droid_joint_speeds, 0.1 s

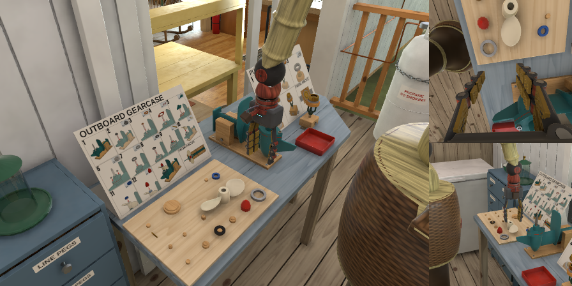R joints -12 23 44 98 -1 15 96, 481 97 153, -1 -1 -100, 99 13 -1, 63. Torso joints 413. Base. Camera -74 652 764, 67 -45 -60, -56 -83 0

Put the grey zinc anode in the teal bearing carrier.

[-0.25, 0.29, 0.20, -0.11, -0.05, -0.40, -0.79, 0.52, 0.000, 0.000, 0.000, 0.00]
